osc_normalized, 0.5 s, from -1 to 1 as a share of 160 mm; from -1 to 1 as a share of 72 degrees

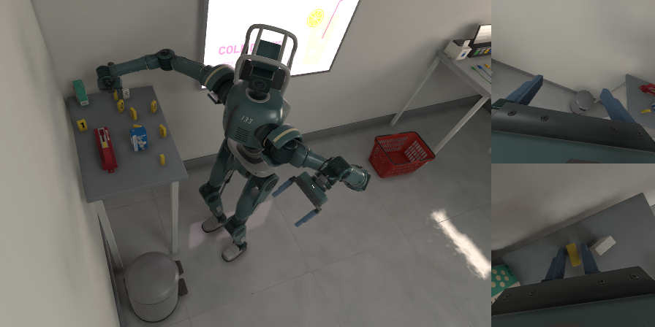R 376 -690 48, -29 -37 -88, -89 44 11, 29. L 269 464 411, 84 -6 -54, -5 -100 3, 110. Base. Camera 826 733 1298, -48 -42 -77, -79 59 17

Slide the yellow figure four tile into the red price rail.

[-0.003, -0.001, 0.000, 0.000, 0.000, 0.000, 0.97, 0.000, 0.000, 0.000, 0.000, 0.000, 0.000, -1.00, 0.000, 0.000, 0.000]
